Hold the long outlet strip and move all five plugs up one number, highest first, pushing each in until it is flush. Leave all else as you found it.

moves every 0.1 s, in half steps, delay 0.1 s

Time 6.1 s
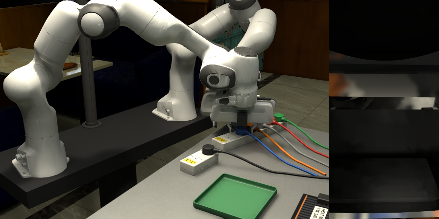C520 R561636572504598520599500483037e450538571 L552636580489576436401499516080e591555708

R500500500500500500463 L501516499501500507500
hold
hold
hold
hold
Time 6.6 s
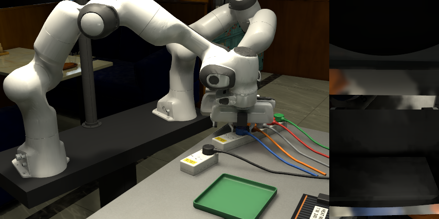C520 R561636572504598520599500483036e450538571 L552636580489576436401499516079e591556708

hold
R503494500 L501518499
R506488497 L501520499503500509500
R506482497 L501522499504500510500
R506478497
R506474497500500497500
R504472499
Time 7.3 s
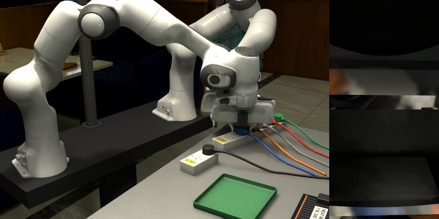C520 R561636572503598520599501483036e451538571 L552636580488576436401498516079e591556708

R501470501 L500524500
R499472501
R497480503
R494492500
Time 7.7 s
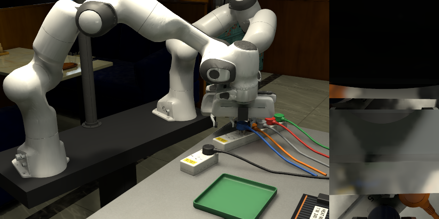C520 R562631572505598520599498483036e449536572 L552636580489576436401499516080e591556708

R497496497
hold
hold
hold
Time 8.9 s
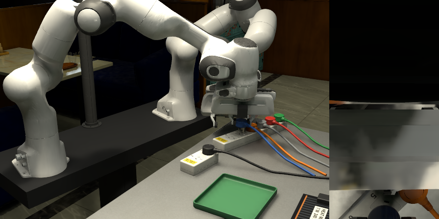C520 R561630572504598520599499483036e448536572 L552636580489576436401499516080e591556708

R477496467 L500516500504500507500
R461498462 L499514499503500506500
R454504475 L500510500503500506500
R466506488 L500508500503500506500
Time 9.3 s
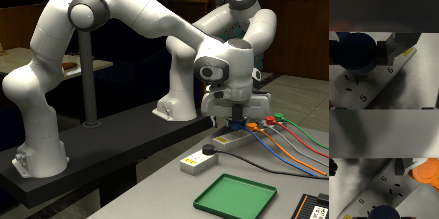C520 R555629566504598520599499483036e445532570 L552636580489576436401499516080e591556708

R485506495
L501508499501500504500
hold
hold
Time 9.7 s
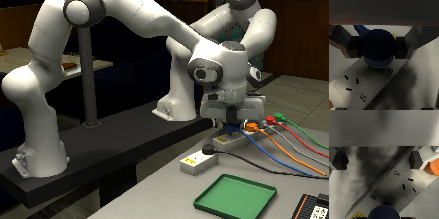C520 R551630565504598520599499483036e442530570 L552636580489576436401499516080e591556708

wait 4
R503500497
R504502496500498500500
hold
R500504497
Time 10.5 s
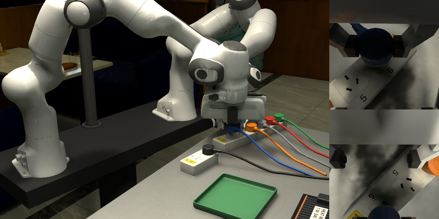C520 R552631564504598520599500484036e443531570 L552636580489576436401499516080e591556708

R500504497
R500506500
R501504504
R501504507
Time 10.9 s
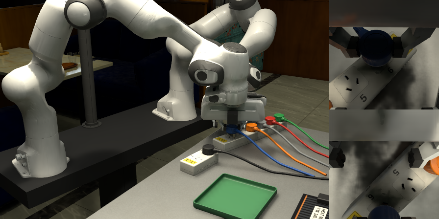C520 R552632564504598520599499484036e443531570 L552636580489576436401499516080e591556708

R499506501
R499510499
R500516497
R501520499
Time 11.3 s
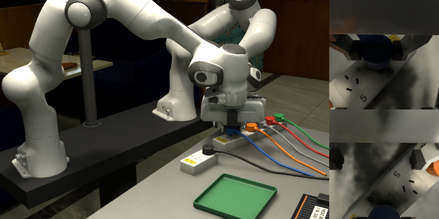C520 R552633564504598520599499484036e443531570 L552636580489576436401499516080e591556708

R500526500
R500532500
R497528500
R497532500
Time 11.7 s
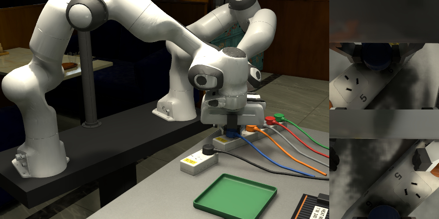C520 R552635564504598520599499484036e444532569 L552636580489576436401499516080e591556708

R497532500
R497534500
R497530500
R497530500
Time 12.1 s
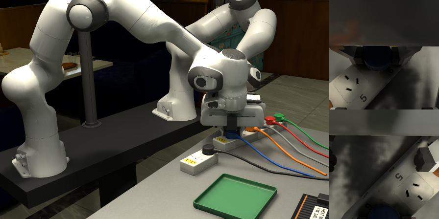C520 R552636564504598520599499484036e445533569 L552636580489576436401499516080e591556708

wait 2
R499520501
R500510500
R501504499 L501504499501498501500
R501500499500500500512 L500500497500496500500
L501500499500498500500
L500500500
hold
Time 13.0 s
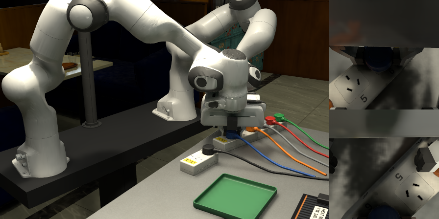C520 R552636564504598520599499484048e445533569 L552636579490576436401500514080e591556708

R500498500
R500490500 L496496504
R501482501 L493492510
R503472503501498501500 L495486521
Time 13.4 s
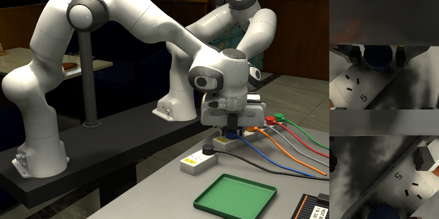C520 R552635564504598520599499484048e444532569 L552636580490576436401499515080e591555709

R508470506 L502484531
R529474522 L522486540
R556484541 L539492541
R571496554 L545502527
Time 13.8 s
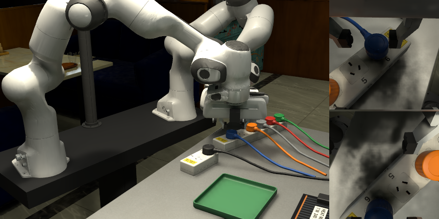C520 R557629568504598521599500485048e447534570 L554632587490576436401499514080e588550717

R572502553 L535510511
R557504540 L524512496
R533504526 L516510490
R514502509 L506504492
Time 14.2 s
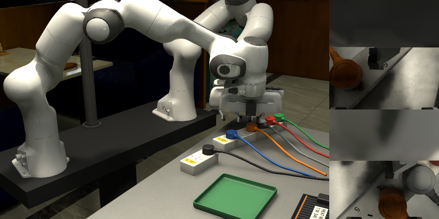C520 R570629578503598521599500485048e455543573 L561634589490576436401499515080e589552718

R504500502
hold
R500500500
R500502500 L500502500
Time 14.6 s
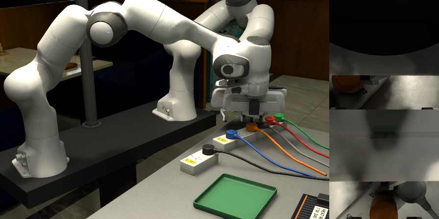C520 R571630579503598521599500485048e455544573 L562635588490576436401499515080e589552718

R500508500 L500504494
R497516500499500501500 L500508489501500501500
R497524500 L502508490e502500484
R500526500 L500508494
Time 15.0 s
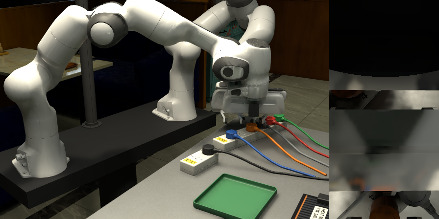C520 R571632578503598520599500485048e455544573 L562636587489577437401498515080e589553717

R500522500
R501516499 L500506497500502503500
R500510500 L500508497
R500506500500500500460 L500510497501500504500
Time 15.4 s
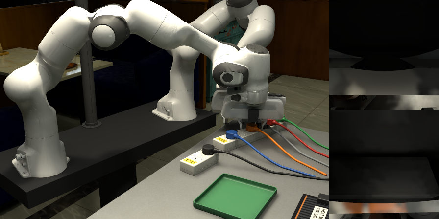C520 R571636578503598520599500485048e457546573 L562636586489577437401498515080e589553715

R500502500500500500460 L500512497
R500500500500500500460 L500514497
L500516497501502507500
hold
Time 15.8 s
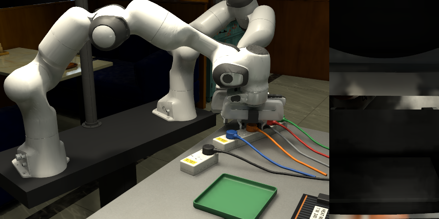C520 R571637579503598520599500485037e457546572 L562636586489576436401498515079e589553715

R501500501500500500463
R501500501
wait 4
R503494500 L501518499
R504490499 L501520499503500509500
R504484499 L501522499
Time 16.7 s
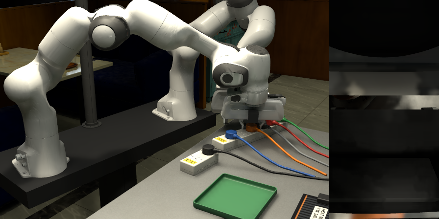C520 R571637578503598520599500485036e457546573 L562636586489576436401498515079e589553715

R504480499
R504476499
R504472499e494488508 L501522499504500510500
R500470500
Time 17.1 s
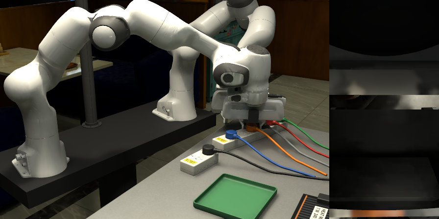C520 R571636578502598520599501485036e457546572 L562636586489576436401498515079e589553715

R499472501 L500524500
R500502500 L500500500500500500500
hold
hold
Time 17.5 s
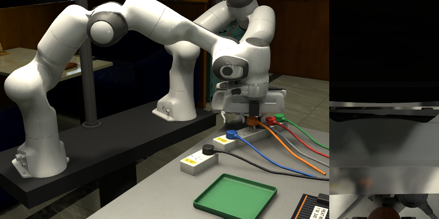C520 R572632579504598520599499485036e456544574 L562636586490576436401500515080e589553715

hold
hold
R494504497
R494494497
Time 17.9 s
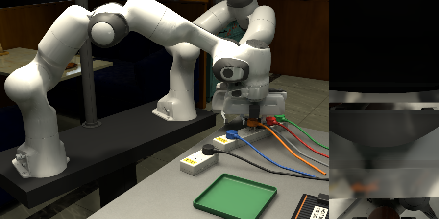C520 R572632579504598520599499485036e456545574 L562636586489576436401498515080e590553715

R499492499
R500496500
hold
hold
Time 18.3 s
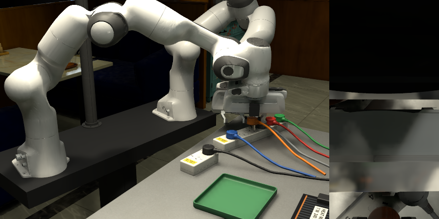C520 R572631578503598520599500485036e456544574 L562636586489576436401498515080e590553715

hold
hold
R489496483 L500502500
R475492468 L500502500501500501500
R460492464 L499504499
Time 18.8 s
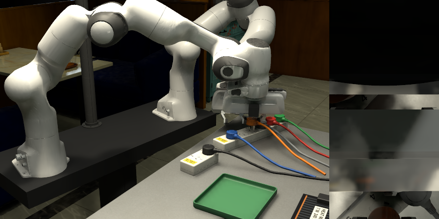C520 R570631577503598520599500485036e455543573 L562636586489576436401498515080e590553715

R452498476 L499506499
R465502486
R486504494 L500506500
L500506500501500504500
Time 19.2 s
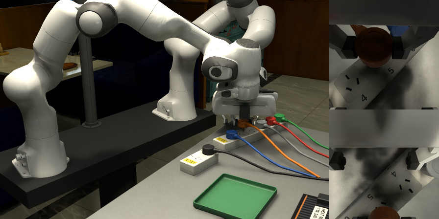C520 R562630571504598520599499485036e449537571 L562636586489576436401498515080e589553715

hold
hold
hold
R501502501510500502500
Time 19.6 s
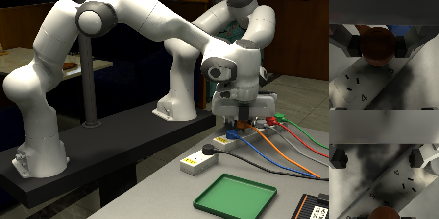C520 R562631571503598520599500485036e449537571 L562636586489576436401498515080e589553715

R503506500517500503500
R502508496513500502500
R500506500
R500502506
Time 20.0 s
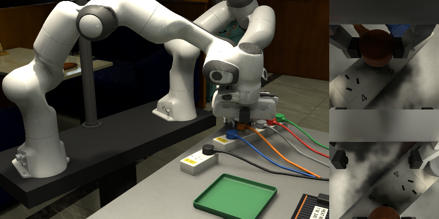C520 R562632571502596528599503485036e450539569 L562636586489576436401498515080e589553715

R501504507
R499506501
R497508497
R499516499
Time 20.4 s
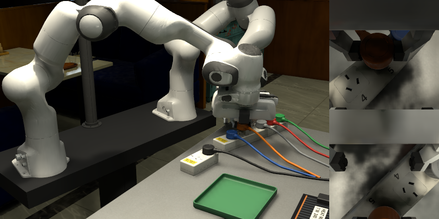C520 R562633571502596528599502485036e450539569 L562636586489576436401498515080e589553715

R501524499
R500528500
R500532500
R497530500
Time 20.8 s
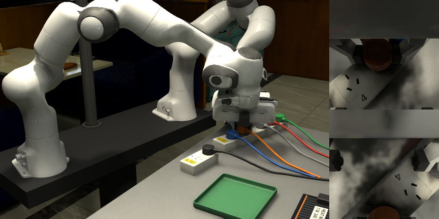C520 R562635571502596528599502485036e451540568 L562636586489576436401498515080e589553715

R497534500
R497534500
R497536500
R496532501
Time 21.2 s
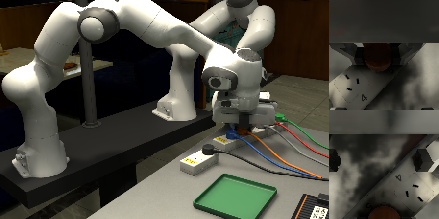C520 R562637571502596528599502485036e451540568 L562636586489576436401498515080e589553715

R496532501
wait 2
R499522501
R499512501
R500506500 L500504500501500501500
R500502500500500503512 L500500500500502500500
R500500500
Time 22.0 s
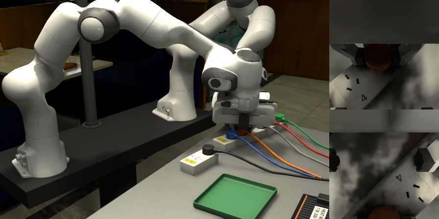C520 R562637571502596528599502485036e451540568 L562636586489577437401498515080e589553715

hold
hold
hold
hold
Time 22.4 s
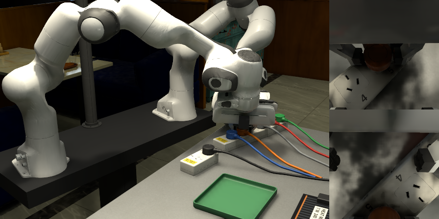C520 R562637571502596528599502485048e451540568 L562636586488576437401498516080e589553715

R500498500500500500500 L499500501
R500492500 L496496504
R501482501 L496492510
R503472500490500498500 L497486520
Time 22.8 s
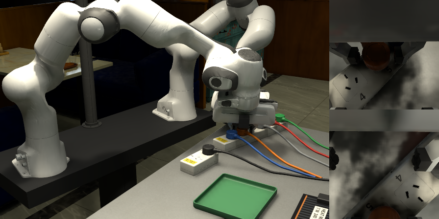C520 R562635571502596528599503485048e451540568 L561635587488576437401498516080e589552716

R510470504483502497500 L504484530
R531474523 L520488539
R554484540 L540494539
R570496550499500501500 L542502526
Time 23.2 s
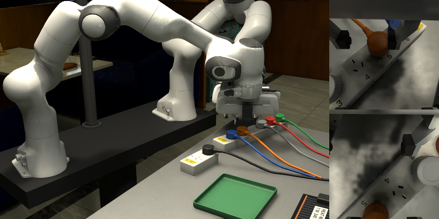C520 R569630576503598521599500484048e453541572 L566632595488576437401498516080e585548724

R572498556 L535508511
R557502540 L526510495
R535504525 L516510490
R515502510 L504506493
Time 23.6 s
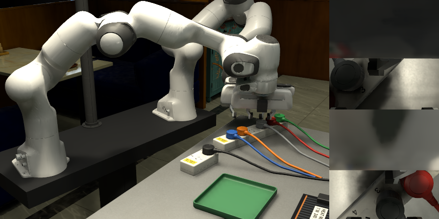C520 R580629584502598520599501484048e461552575 L571634595488576437401498516080e586549726

hold
R500500500
R500500500
L500500500
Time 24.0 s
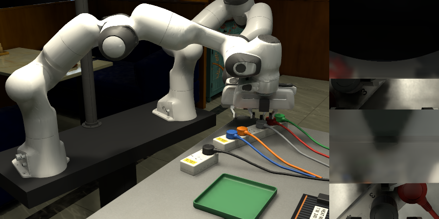C520 R581630585503598520599500484048e462554576 L572635595488576437401498516080e587550725

hold
hold
hold
R500498500
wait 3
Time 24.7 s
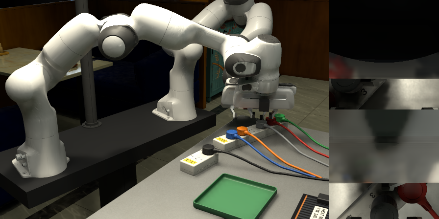C520 R581629585503598521599500484048e462554576 L572635595488576437401498516080e587550725

R499508499 L502504493501498499500
R499518499 L503506489
R499526499500498500500 L502508490500500497500
R500526500 L502508496
R500520500 L499506496500500500500
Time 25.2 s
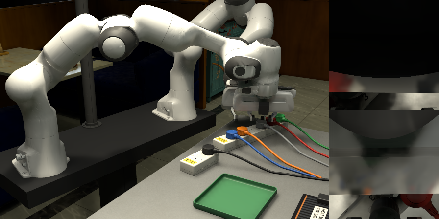C520 R581633585503598521599500485048e462555576 L572636593490577437401499515080e587551723

R501516499 L500504500500500503500
R501508501 L500506500501500504500
R500506500500500500460 L500508500
R500502500500500500460 L500510500501500504500
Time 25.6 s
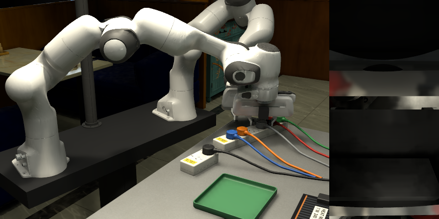C520 R581636585503598521599500485048e463556576 L572636593489577437401498515080e588551723

R500502500500500500460 L500512500
R500500500500500500460 L500514500
R500500500500500500490 L500514500503500506500
R500500500500500500490
